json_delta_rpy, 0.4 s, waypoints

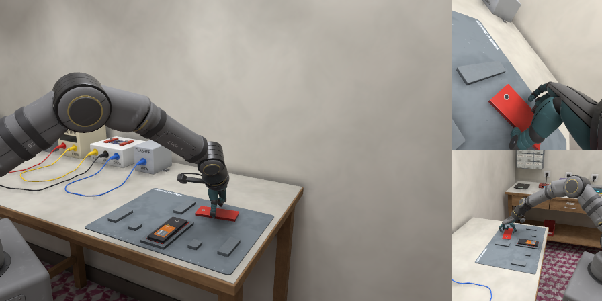R 623 -61 14, 0 -1 -100, 86 51 0, 38, tips 13 5 96, 13 74 96, 5 36 62. Base. Camera 31 -692 447, 67 68 -28, 72 -70 2

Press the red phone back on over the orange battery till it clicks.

{"arm": {"position": {"x": -0.4, "y": 0.5, "z": -13.9}, "grip": 0.37, "thumb": {"thumb_x": 0.1, "thumb_y": 6.0, "thumb_z": -5.2}, "index": {"index_x": 0.0, "index_y": -6.0, "index_z": -5.3}, "middle": {"middle_x": 0.0, "middle_y": 0.0, "middle_z": 0.1}}, "base": {"forward": -0.1, "left": 0.0, "turn_left": 0.0}}
